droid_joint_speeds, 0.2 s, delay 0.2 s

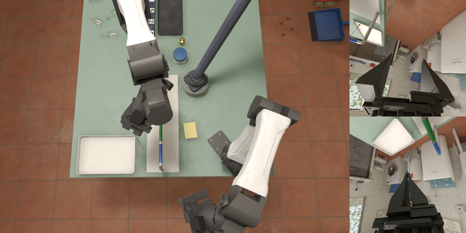R joints 69 22 53 77 120 33, 272 66 245, 61 19 -77, -43 89 -12, 3. L joints -31 -23 110 69 58 -45, 286 360 193, 57 -28 -77, 38 92 -6, 75. Camera 279 258 1014, -13 -19 -97, -81 58 0

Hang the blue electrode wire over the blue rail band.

[0.03, 0.15, -0.22, -0.08, 0.06, -0.26, 1.00, 0.00, 0.00, 0.00, 0.00, 0.00, 0.00, 0.00]
